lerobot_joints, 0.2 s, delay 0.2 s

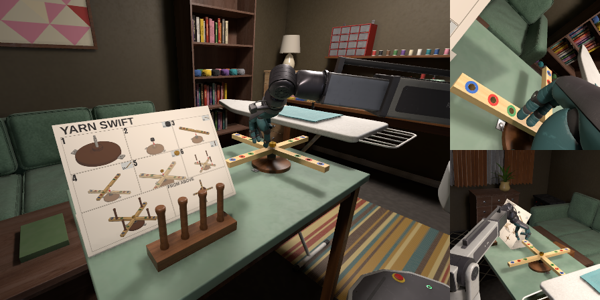R joints -45 97 118 -36 -84 56, 572 376 151, -4 -16 -99, 97 -24 0, 39, tips 14 21 122, 24 75 123, 6 75 123, -8 31 78, -18 32 70. Torso joints 543. Base. Camera 68 926 400, 73 -58 -36, -62 -79 0
{"j1.pos": -45.0, "j2.pos": 96.5, "j3.pos": 117.6, "j4.pos": -36.0, "j5.pos": -84.2, "j6.pos": 55.7, "grip.pos": 42, "thumb_x.pos": 14.5, "thumb_y.pos": 20.9, "thumb_z.pos": 121.8, "index_x.pos": 23.8, "index_y.pos": 74.6, "index_z.pos": 122.9, "middle_x.pos": 6.3, "middle_y.pos": 75.0, "middle_z.pos": 122.5, "ring_x.pos": -8.4, "ring_y.pos": 31.3, "ring_z.pos": 78.2, "little_x.pos": -18.2, "little_y.pos": 32.0, "little_z.pos": 70.3, "t1.pos": 543.4, "forward.pos": 0.0, "left.pos": 0.0, "turn_left.pos": 0.0}

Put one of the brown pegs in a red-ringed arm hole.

{"j1.pos": -47.9, "j2.pos": 97.2, "j3.pos": 97.2, "j4.pos": -30.2, "j5.pos": -72.6, "j6.pos": 33.5, "grip.pos": 42, "thumb_x.pos": 14.3, "thumb_y.pos": 20.6, "thumb_z.pos": 122.0, "index_x.pos": 23.7, "index_y.pos": 75.0, "index_z.pos": 123.1, "middle_x.pos": 6.0, "middle_y.pos": 75.4, "middle_z.pos": 122.7, "ring_x.pos": -8.3, "ring_y.pos": 31.3, "ring_z.pos": 77.2, "little_x.pos": -17.9, "little_y.pos": 32.6, "little_z.pos": 71.2, "t1.pos": 543.4, "forward.pos": 0.0, "left.pos": -0.1, "turn_left.pos": 0.0}
